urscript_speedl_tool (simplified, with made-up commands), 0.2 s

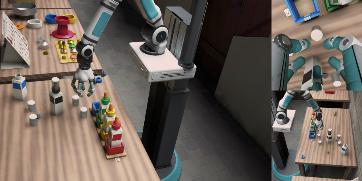R -172 919 1286, 0 100 0, -81 0 -58, 48, tips 0 -32 147, 30 -10 147, 19 26 147, -18 26 147, -30 -10 147. Base. Camera 1093, 6 56 82, 99 -11 0

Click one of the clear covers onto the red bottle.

speedl(in_tool([-0.004, 0.005, 0.226, 0.03, 0.03, -0.98]), a=5)
rq_move(178)
set_thumb([0.000, 0.000, 0.000])
set_index([0.000, 0.000, 0.000])
set_middle([0.000, 0.000, 0.000])
set_ring([0.000, 0.000, 0.000])
set_little([0.000, 0.000, 0.000])
set_base([0.000, 0.000, 0.00])
